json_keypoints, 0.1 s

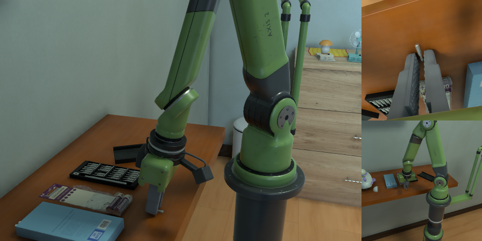R 192 171 1, 21 0 -98, 0 100 0, 9. Camera -24 702 431, 26 -88 -39, -96 -28 -1
{"arm": {"points": [166.0, 170.4, 117.8, 191.7, 156.1, 0.6, 191.6, 185.4, 0.6]}}

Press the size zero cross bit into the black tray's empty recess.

{"arm": {"points": [166.3, 170.5, 113.9, 192.0, 156.0, -3.4, 192.0, 185.6, -3.3]}}
